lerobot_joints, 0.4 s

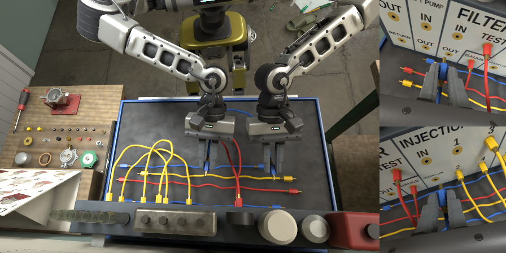R joints 122 11 -118 88 73 -69 -87, 596 -53 164, 73 -16 -67, -20 -98 1, 15. L joints 120 25 -116 92 69 -58 -104, 615 102 164, 75 0 -67, 0 -100 0, 15. Torso joints 428. Base. Camera 735 -30 748, -38 -10 -92, 4 99 -12
{"right_j1.pos": 122.5, "right_j2.pos": 11.4, "right_j3.pos": -117.7, "right_j4.pos": 87.8, "right_j5.pos": 73.2, "right_j6.pos": -68.7, "right_j7.pos": -87.5, "right_grip.pos": 13, "left_j1.pos": 120.3, "left_j2.pos": 25.2, "left_j3.pos": -116.1, "left_j4.pos": 92.3, "left_j5.pos": 69.4, "left_j6.pos": -58.3, "left_j7.pos": -103.5, "left_grip.pos": 13, "t1.pos": 428.0, "forward.pos": 0.0, "left.pos": 0.0, "turn_left.pos": 0.0}

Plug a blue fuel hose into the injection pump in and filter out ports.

{"right_j1.pos": 115.8, "right_j2.pos": 9.5, "right_j3.pos": -118.8, "right_j4.pos": 74.8, "right_j5.pos": 72.3, "right_j6.pos": -58.1, "right_j7.pos": -99.4, "right_grip.pos": 0, "left_j1.pos": 110.3, "left_j2.pos": 21.7, "left_j3.pos": -118.6, "left_j4.pos": 85.1, "left_j5.pos": 61.8, "left_j6.pos": -49.1, "left_j7.pos": -103.5, "left_grip.pos": 0, "t1.pos": 428.0, "forward.pos": 0.1, "left.pos": 0.0, "turn_left.pos": 0.0}
